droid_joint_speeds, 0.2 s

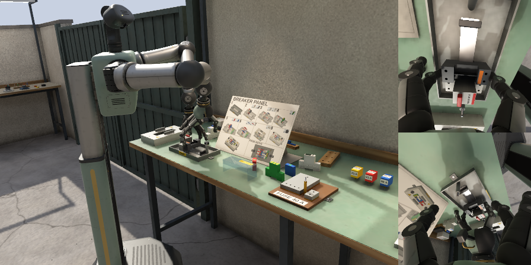R joints 95 47 -97 126 -68 5 -12, 421 -106 151, -2 31 -95, -100 -3 1, 104, tips 0 -62 145, 23 102 129, 0 60 147, -23 102 129. L joints 103 10 -121 118 -59 -2 -135, 382 30 60, 0 0 -100, -86 -52 0, 83, tips 0 53 145, 23 -78 145, 0 -47 147, -23 -78 145. Torso joints 798. Base. Camera 192 -1577 603, 14 95 -29, 98 -16 -6

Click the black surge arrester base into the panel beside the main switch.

[0.00, 0.00, 0.00, 0.00, 0.00, 0.00, 0.00, 0.17, 0.000, 0.000, 0.000, 0.000, 0.000, 0.000, 0.000, 0.000, 0.000, 0.000, 0.000, 0.000, -0.09, 0.01, -0.08, 0.01, 0.04, -0.12, -0.03, 0.46, 0.000, 0.000, 0.000, 0.000, 0.000, 0.000, 0.000, 0.000, 0.000, 0.000, 0.000, 0.000, 0.000, 0.000, 0.000, 0.00]
